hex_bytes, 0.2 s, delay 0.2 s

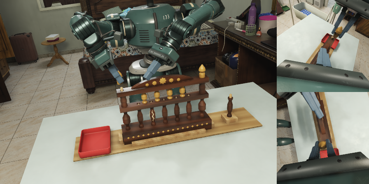R -107 354 825, 42 90 6, 15 0 -99, 21. L -8 360 831, -66 64 -39, -50 0 86, 0. Base. Camera 623, -5 45 89, 99 11 0

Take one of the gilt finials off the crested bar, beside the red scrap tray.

74F648802800800800FF781C7B46DD7B6792860FEF800800800
